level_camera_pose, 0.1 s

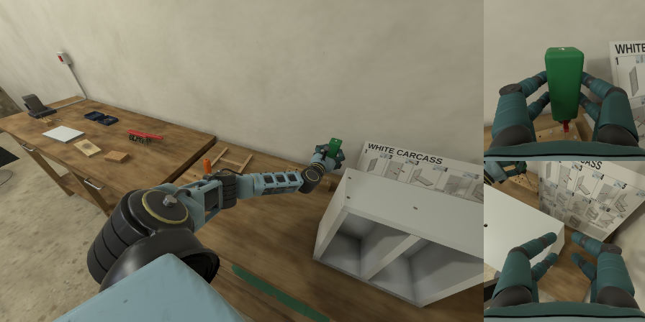R 578 312 203, -2 79 61, 100 0 3, 20, tips 18 -18 131, 19 18 131, -19 18 131, -19 -19 131. L 367 453 595, 67 2 75, 75 1 -67, 35, tips 19 24 129, 19 -27 131, -19 -26 131, -19 25 130. Base. Head 54 40. Camera 660, 0 64 77, 100 0 0
R645578301498579561600500503020t500500500i500500500m500500500r500500500 L592613399567502575575501433035t500500500i500500500m500500500r500500500 B500500500 E500500

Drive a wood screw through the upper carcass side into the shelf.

R645578301498579562600500503019t500500501 L592614399566502575575501433020t500462479i500557450m500556450r500446454
